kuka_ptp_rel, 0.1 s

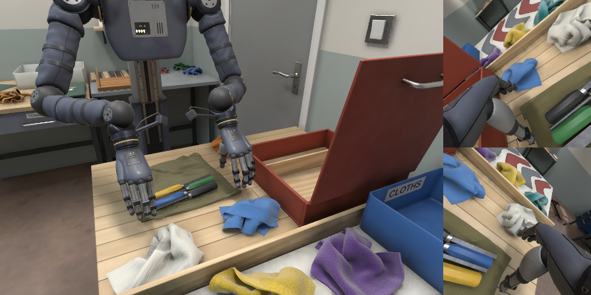R joints 28 23 -42 89 15 -67 36, 580 -142 865, -2 0 -100, 100 8 -2, 96, tips 15 -11 123, 21 103 125, 4 104 126, -13 105 121, -28 103 103. L joints 22 15 -36 92 2 -73 40, 563 111 866, -1 0 -100, -100 -4 1, 96, tips 15 10 124, 21 -100 126, 4 -104 126, -13 -105 122, -28 -100 104. Torso joints 808. Base. Camera 1165 -195 1304, -81 37 -46, 41 91 1

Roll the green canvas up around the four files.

R: PTP_REL {A1 -0.10, A2 -0.22, A3 0.06, A4 -0.15, A5 -0.47, A6 -0.11, A7 0.47}
R: GRIP(95.6)
R: SET_thumb({thumb_x 0.0, thumb_y 5.5, thumb_z 0.3})
R: SET_index({index_x 0.0, index_y -4.4, index_z 0.1})
R: SET_middle({middle_x -0.1, middle_y -3.6, middle_z -0.1})
R: SET_ring({ring_x 0.0, ring_y -4.0, ring_z 0.0})
R: SET_little({little_x 0.0, little_y -2.0, little_z 1.5})
L: PTP_REL {A1 0.03, A2 -0.03, A3 0.00, A4 -0.26, A5 0.00, A6 0.22, A7 -0.01}
L: GRIP(95.3)
L: SET_thumb({thumb_x 0.1, thumb_y -5.3, thumb_z 1.0})
L: SET_index({index_x -0.2, index_y 4.6, index_z 0.8})
L: SET_middle({middle_x 0.0, middle_y 3.6, middle_z 0.0})
L: SET_ring({ring_x 0.0, ring_y 3.9, ring_z 0.0})
L: SET_little({little_x -0.1, little_y 4.5, little_z 2.3})
